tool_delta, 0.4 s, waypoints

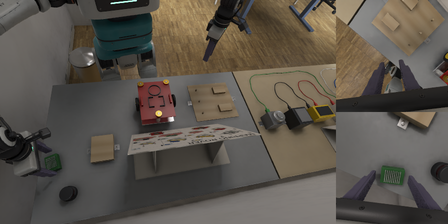R -388 698 126, 0 100 0, 45 0 -89, 87. L 247 553 607, 0 100 0, -50 0 -87, 38. Base. Camera 736, 9 88 46, 99 -10 0

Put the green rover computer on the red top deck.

R501501515499501500500 L500500500500500500500 B500500501
